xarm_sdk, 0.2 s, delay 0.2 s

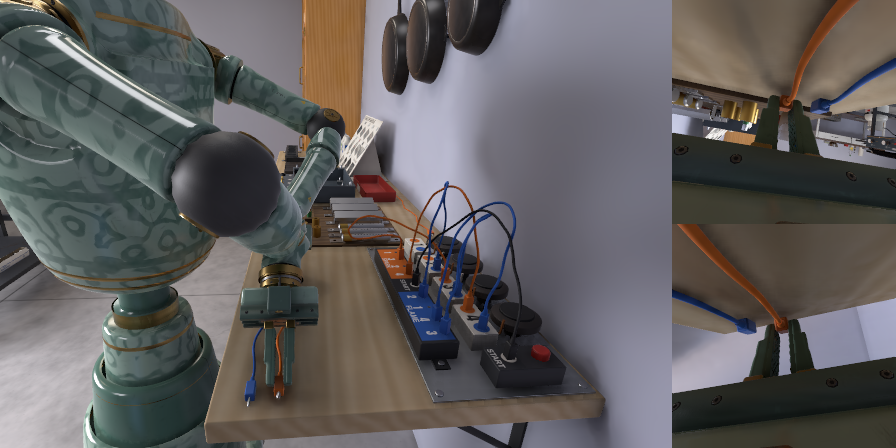R 351 -238 844, 16 -76 -62, 98 21 0, 12. L 261 186 841, -17 77 -62, -98 -21 0, 12. Base. Camera 463 -630 1214, -10 93 -34, 99 11 3
right.set_servo_cartesian([350.8, -237.5, 844.4, -179.9, 51.4, 102.0])
right.set_gripper_position(91)
left.set_servo_cartesian([261.5, 185.8, 841.0, -179.6, 51.6, -77.4])
left.set_gripper_position(91)
base.move(0.0, 0.0, 0.0)

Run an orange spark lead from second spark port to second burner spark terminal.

right.set_servo_cartesian([369.2, -219.7, 882.8, -189.0, 42.0, 88.1])
right.set_gripper_position(0)
left.set_servo_cartesian([275.4, 188.9, 875.4, -179.0, 47.1, -76.0])
left.set_gripper_position(0)
base.move(-0.1, 0.0, 0.0)
